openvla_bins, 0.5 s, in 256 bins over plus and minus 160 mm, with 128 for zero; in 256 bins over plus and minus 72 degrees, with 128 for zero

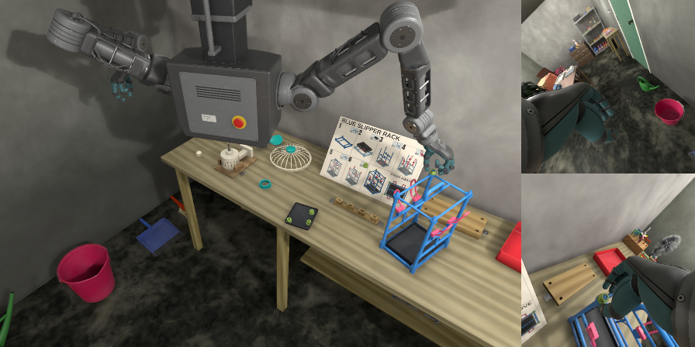R 629 -15 1230, 2 78 63, 95 18 -26, 29, tips 16 24 124, 24 69 125, 7 69 125, -10 41 66. L -566 -326 1421, 2 78 63, 56 -53 63, 26, tips 15 -26 124, 24 -68 126, 6 -67 125, -10 -40 66. Base. Camera 1078, -3 -78 -63

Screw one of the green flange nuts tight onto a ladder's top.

128 128 130 125 50 65 77 128 128 128 128 128 128 128 128 128 128 128 128 128 128 128 128 128 128 71 128 128 128 128 128 128 128 128 128 128 128 128 128 128 128
